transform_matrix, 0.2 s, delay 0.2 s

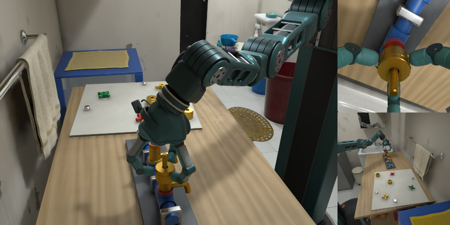R 709 172 103, 0 0 -100, -93 36 0, 44, tips 0 -30 136, 26 15 136, -27 15 136. Base. Camera 968 602 504, -47 -75 -46, -85 53 0
matrix: -0.361 -0.933 0.003 0.709 -0.933 0.361 -0.002 0.172 0.001 -0.003 -1.000 0.103; gripper: 0.044; thumb: 0.000 -0.030 0.136; index: 0.026 0.015 0.136; middle: -0.027 0.015 0.136
base: 0.000 0.000 0.000

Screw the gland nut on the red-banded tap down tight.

matrix: 0.094 -0.996 0.003 0.710 -0.996 -0.094 -0.001 0.171 0.002 -0.003 -1.000 0.101; gripper: 0.046; thumb: 0.000 -0.031 0.136; index: 0.027 0.015 0.136; middle: -0.028 0.016 0.136
